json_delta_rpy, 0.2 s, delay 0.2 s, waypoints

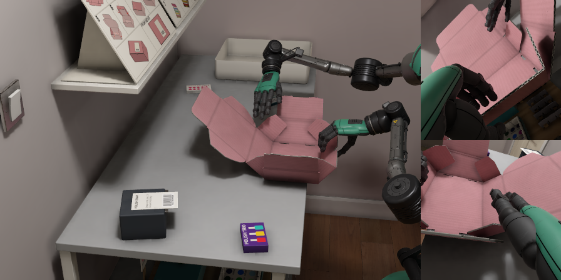R 553 -316 874, -24 30 -92, 51 85 14, 28, tips 56 104 74, 27 143 97, 6 150 107, -17 145 98, -32 104 103. L 417 -120 840, 41 -9 -91, -87 28 -41, 32, tips 15 -23 124, 21 -70 125, 4 -70 125, -13 -71 122, -28 -73 109. Base. Camera 809 1493 1706, -2 -89 -45, -100 3 -2

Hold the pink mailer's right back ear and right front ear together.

{"right": {"position": {"x": 0.6, "y": -0.1, "z": -0.8}, "rotation": {"roll": 0.1, "pitch": -0.8, "yaw": 0.1}, "grip": 0.30, "thumb": {"thumb_x": 0.1, "thumb_y": 0.0, "thumb_z": 0.0}, "index": {"index_x": -0.2, "index_y": 0.3, "index_z": 0.0}, "middle": {"middle_x": -0.1, "middle_y": 2.6, "middle_z": -4.1}, "ring": {"ring_x": -0.5, "ring_y": 1.2, "ring_z": -1.8}, "little": {"little_x": -0.1, "little_y": 0.8, "little_z": -0.2}}, "left": {"position": {"x": -0.5, "y": -0.4, "z": -0.3}, "grip": 0.22, "thumb": {"thumb_x": 0.1, "thumb_y": -5.6, "thumb_z": 0.0}, "index": {"index_x": 0.0, "index_y": 7.8, "index_z": 0.0}, "middle": {"middle_x": 0.0, "middle_y": 6.8, "middle_z": 0.0}, "ring": {"ring_x": 0.0, "ring_y": 8.6, "ring_z": 0.0}, "little": {"little_x": -0.1, "little_y": 8.6, "little_z": 0.0}}, "base": {"forward": 0.0, "left": -0.1, "turn_left": 0.0}}
